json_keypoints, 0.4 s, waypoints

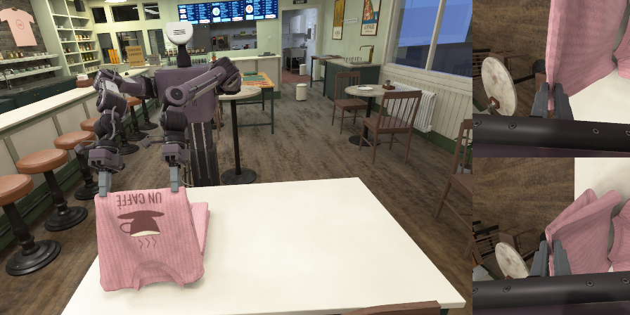R 799 -108 353, 62 5 -79, -78 -6 -62, 7. L 783 101 352, 61 5 -79, -79 -6 -61, 8. Base. Camera 1448 344 752, -91 -8 -42, -6 100 -7
{"right": {"points": [725.3, -114.1, 447.2, 809.6, -107.4, 361.1, 788.6, -109.1, 344.5]}, "left": {"points": [709.2, 94.7, 446.7, 771.7, 100.2, 343.5, 793.6, 101.8, 360.6]}, "base": [0.0, 0.0, 0.000]}

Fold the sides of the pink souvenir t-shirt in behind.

{"right": {"points": [706.4, -114.9, 439.7, 791.2, -108.1, 353.9, 769.5, -109.9, 336.7]}, "left": {"points": [689.7, 93.4, 439.4, 752.4, 98.8, 336.3, 774.1, 100.5, 353.3]}, "base": [0.0, 0.1, 0.000]}
